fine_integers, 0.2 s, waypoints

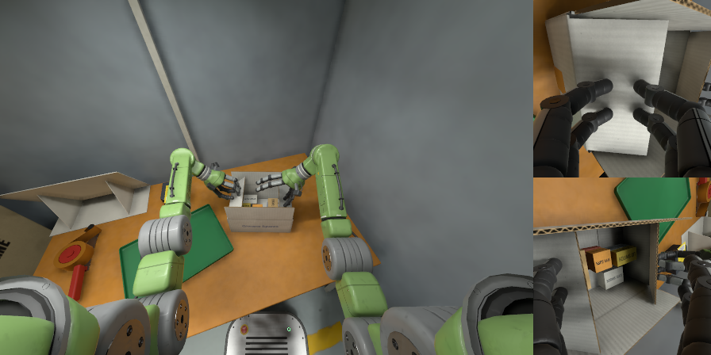R 545 -28 228, -5 65 -76, 5 76 65, 126, tips 18 -73 147, 18 74 147, -18 74 147, -18 -74 146. L 595 141 172, 0 -64 -77, -1 -77 64, 21, tips 18 19 147, 18 -18 147, -18 -18 147, -18 21 147. Base. Head 0 48. Camera 113 -1 810, 67 0 -74, 0 -100 0
54473,-2775,22802,-441,-28826,-10708,12610,1848,-7274,14731,1842,7438,14704,-1842,7432,14680,-1842,-7433,14639,59543,14124,17247,24458,-89,6,2133,1826,1938,14722,1842,-1796,14679,-1842,-1810,14681,-1842,2119,14748,0,0,0,-23,8370

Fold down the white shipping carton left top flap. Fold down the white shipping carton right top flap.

54385,-577,21415,-287,-29012,-10338,12610,1848,-7174,14731,1842,7432,14709,-1842,7425,14686,-1842,-6685,14981,60055,11976,16475,25765,19,32,2080,1826,1892,14709,1842,-1830,14690,-1842,-1788,14694,-1842,2002,14797,7,11,3,-32,8363
